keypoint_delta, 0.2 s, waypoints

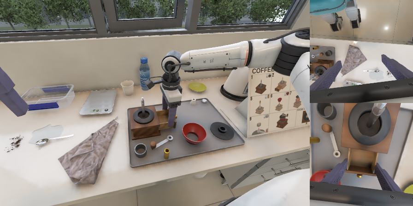R 60 414 399, 1 100 1, -21 -1 98, 83. L -291 135 125, 0 100 0, -91 0 -41, 128. Base. Camera 466, 0 64 77, 100 0 0

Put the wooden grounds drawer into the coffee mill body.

R481501496498500510502500490 L500500500 B500500500
